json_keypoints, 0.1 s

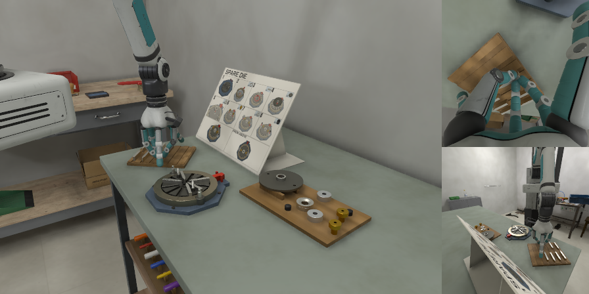R 566 134 39, -3 -2 -100, -41 91 0, 6, tips 0 -9 146, 110 -36 130, 7 10 147, -6 10 147, -106 -35 135. Base. Camera -108 -552 433, 76 53 -37, 56 -83 -3
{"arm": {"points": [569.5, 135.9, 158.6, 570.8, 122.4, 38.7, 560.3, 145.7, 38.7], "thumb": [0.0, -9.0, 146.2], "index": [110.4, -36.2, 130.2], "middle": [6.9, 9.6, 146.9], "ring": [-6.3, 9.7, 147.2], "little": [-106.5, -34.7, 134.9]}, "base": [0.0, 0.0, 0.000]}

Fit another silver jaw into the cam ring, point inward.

{"arm": {"points": [551.0, 111.1, 182.2, 550.8, 100.0, 62.3, 542.8, 118.3, 62.3], "thumb": [0.0, 2.7, 138.8], "index": [110.7, -36.4, 129.9], "middle": [2.0, 1.9, 142.0], "ring": [-1.4, 2.2, 142.7], "little": [-108.4, -35.4, 133.8]}, "base": [0.0, 0.1, 0.000]}
